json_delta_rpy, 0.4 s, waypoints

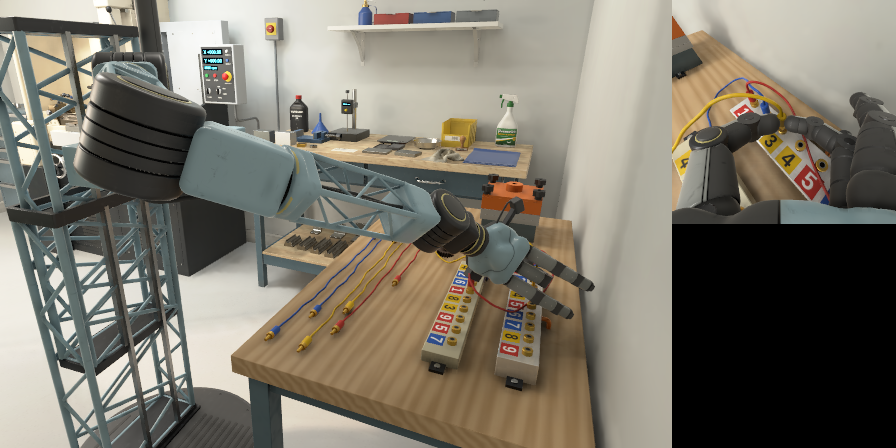R 869 117 959, 65 58 -49, 63 -77 -8, 5, tips 0 -17 159, 30 94 176, 0 11 161, -30 94 177. Base. Camera 775 -762 1350, -32 88 -35, 94 34 0

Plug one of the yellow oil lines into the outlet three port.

{"arm": {"position": {"x": 0.7, "y": 0.0, "z": -5.5}, "grip": 0.00, "thumb": {"thumb_x": 0.0, "thumb_y": 11.5, "thumb_z": -7.5}, "index": {"index_x": 0.0, "index_y": -0.1, "index_z": 0.1}, "middle": {"middle_x": 0.0, "middle_y": -17.1, "middle_z": -11.1}, "ring": {"ring_x": 0.0, "ring_y": 0.4, "ring_z": -0.2}}}
